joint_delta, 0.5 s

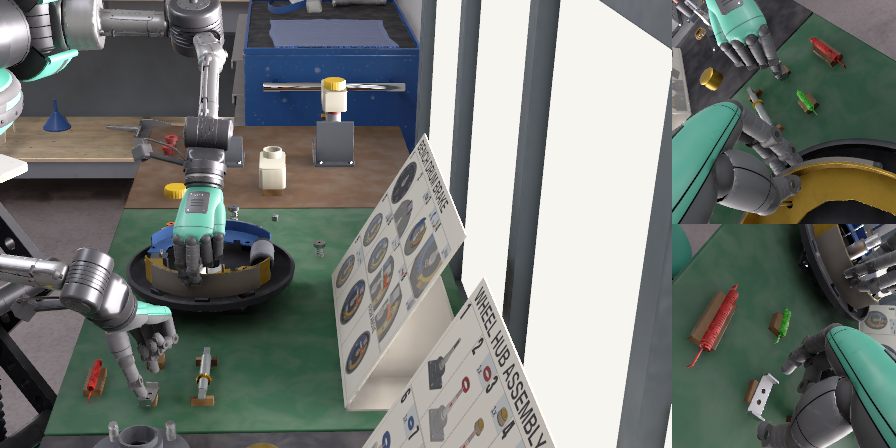R joints 61 37 -55 60 99 -79 -106, 572 -212 42, 25 8 -96, -36 93 -2, 34, tips 15 13 124, 15 81 125, 6 44 74, -10 40 66, -22 39 60. L joints 99 30 -110 91 99 -38 -13, 512 -3 93, 0 6 -100, -37 93 5, 3, tips 14 -35 124, 25 -53 126, 5 -53 125, -10 -43 56, -22 -41 51. Torso joints 272. Base. Camera 1338 -1214 800, -40 83 -39, 90 44 2

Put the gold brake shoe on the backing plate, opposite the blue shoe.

R500500500500500500500501t500499500i500500500m500500500r500500500l500500500 L500499499499499500501513t501505499i499491499m500492500r500501504l500500503 B500500500
